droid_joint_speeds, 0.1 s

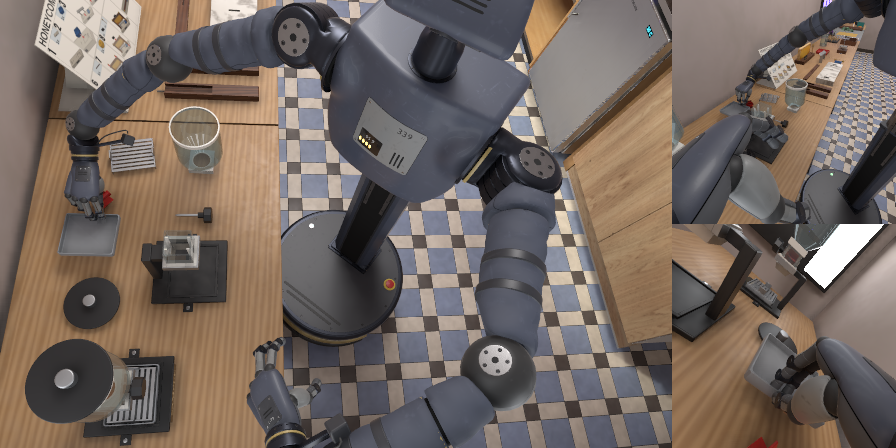R joints 32 55 -73 29 -2 60 56, 472 -525 848, 26 22 -94, 72 60 34, 0, tips 15 41 124, 24 54 126, 5 54 126, -10 41 57, -21 41 52. L joints 98 22 -123 55 -13 92 116, 506 111 1182, -65 0 -76, 10 99 -8, 76, tips 15 -1 124, 23 -92 125, 7 -92 126, -10 -40 65, -21 -39 59. Torso joints 871. Base. Camera 618 126 2020, -40 -13 -91, -59 79 15

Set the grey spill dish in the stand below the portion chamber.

[0.04, 0.42, -0.01, 0.81, -0.03, -0.41, 0.17, 1.00, 0.000, 0.000, 0.000, 0.000, 0.000, 0.000, 0.000, 0.000, 0.000, 0.000, 0.000, 0.000, 0.000, 0.000, 0.000, 0.01, 0.01, 0.00, 0.02, 0.00, -0.01, 0.00, 0.21, 0.000, 0.000, 0.000, 0.000, 0.000, 0.000, 0.000, 0.000, 0.000, 0.000, 0.000, 0.000, 0.000, 0.000, 0.000, 0.000, 0.000, 0.000, 0.00]
